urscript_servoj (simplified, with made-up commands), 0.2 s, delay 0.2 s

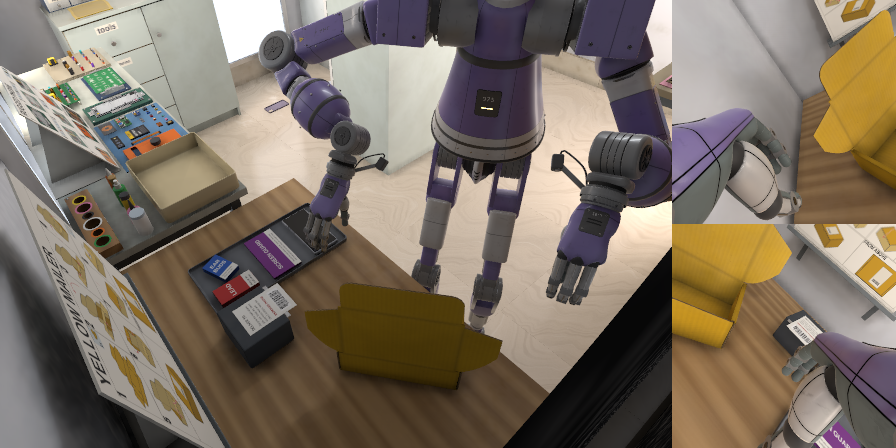R joints 25 73 -51 134 8 -68 85, 345 -275 102, 5 -2 -100, 97 -22 6, 82, tips 15 -2 125, 21 95 126, 4 95 125, -12 96 122. L joints 33 32 -14 128 26 -86 22, 471 178 247, 20 -4 -98, -96 18 -21, 30, tips 15 -24 124, 21 -70 125, 4 -69 125, -13 -70 121. Torso joints 512. Base. Camera 1012 45 883, -64 -30 -71, -35 93 -8
right: servoj([0.4324, 1.2750, -0.8884, 2.3374, 0.1421, -1.1854, 1.4762])
right: rq_move(37)
right: set_thumb([0.015, -0.002, 0.125])
right: set_index([0.021, 0.095, 0.126])
right: set_middle([0.004, 0.095, 0.125])
right: set_ring([-0.012, 0.096, 0.122])
left: servoj([0.5817, 0.5531, -0.2411, 2.2391, 0.4576, -1.5096, 0.3859])
left: rq_move(175)
left: set_thumb([0.015, -0.024, 0.124])
left: set_index([0.021, -0.070, 0.125])
left: set_middle([0.004, -0.069, 0.125])
left: set_ring([-0.013, -0.070, 0.121])
set_torso([0.512])
set_base([0.000, 0.000, 0.0000])

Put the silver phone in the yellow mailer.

right: servoj([0.2123, 1.5284, -0.9010, 2.3632, -0.0304, -1.1458, 1.9395])
left: servoj([0.5825, 0.5528, -0.2423, 2.2387, 0.4560, -1.5105, 0.3861])
left: rq_move(174)
left: set_thumb([0.015, -0.025, 0.124])
